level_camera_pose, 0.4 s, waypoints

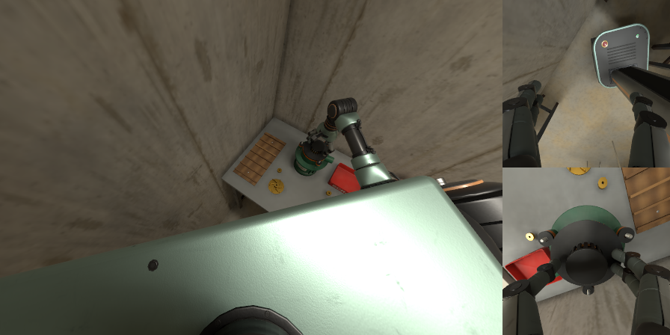R 313 668 432, 0 100 0, -54 0 84, 74, tips 0 -47 145, 12 45 146, -12 45 147. L -272 813 -107, 0 100 0, 100 0 -4, 126, tips 0 75 146, 12 -74 147, -12 -74 147. Base. Camera 867, 0 90 44, 100 0 0
R578667358500600500446500584074t500500500i500500500m500500500 L432703223500600500600500496126t500500500i500500500m500500500 B500500500

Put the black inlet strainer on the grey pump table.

R578667358501600500446501584034t500529495i500477497m500477497
